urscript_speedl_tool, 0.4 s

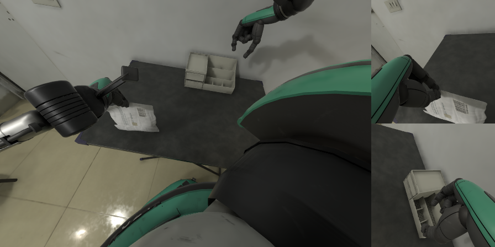R 218 218 470, 0 100 0, -59 0 80, 24, tips 15 20 124, 15 74 126, 6 44 74, -10 40 66, -21 39 60. L -170 309 271, 18 93 33, 55 18 -82, 0, tips 14 -40 125, 16 -53 126, 6 -45 63, -10 -43 56, -22 -42 51. Camera 1275, 7 84 54, 100 -8 0

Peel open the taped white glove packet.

speedl(in_tool([0.000, 0.000, 0.000, 0.00, 0.00, 0.00]), a=5) # right
rq_move(191) # right
set_thumb([0.000, 0.000, 0.000]) # right
set_index([0.000, 0.000, 0.000]) # right
set_middle([0.000, 0.000, 0.000]) # right
set_ring([0.000, 0.000, 0.000]) # right
set_little([0.000, 0.000, 0.000]) # right
speedl(in_tool([0.059, -0.032, -0.009, -0.18, 0.04, -0.62]), a=5) # left
rq_move(255) # left
set_thumb([0.000, 0.000, 0.000]) # left
set_index([0.000, 0.000, 0.000]) # left
set_middle([0.000, 0.000, 0.000]) # left
set_ring([0.000, 0.000, 0.000]) # left
set_little([0.000, 0.000, 0.000]) # left
